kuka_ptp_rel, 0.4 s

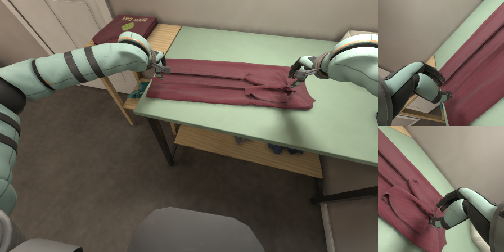R joints 69 69 -51 102 70 -75 75, 632 -264 112, 14 0 -99, 99 0 14, 27, tips 13 20 104, 18 59 105, 4 59 105. L joints 78 63 -63 103 64 -77 89, 632 197 102, 17 0 -98, -98 0 -17, 26, tips 13 -20 104, 18 -59 105, 4 -59 105. Torso joints 176. Base. Camera 181 12 477, 52 11 -85, 15 -99 -3

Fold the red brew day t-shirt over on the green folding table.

R: PTP_REL {A1 0.27, A2 -0.31, A3 -0.13, A4 0.00, A5 -0.03, A6 -0.48, A7 0.31}
R: GRIP(26.3)
L: PTP_REL {A1 -0.23, A2 0.28, A3 0.08, A4 -0.06, A5 -0.06, A6 0.51, A7 -0.32}
L: GRIP(26.6)
SET_base({forward 1.2, left 35.6, turn_left -3.45})
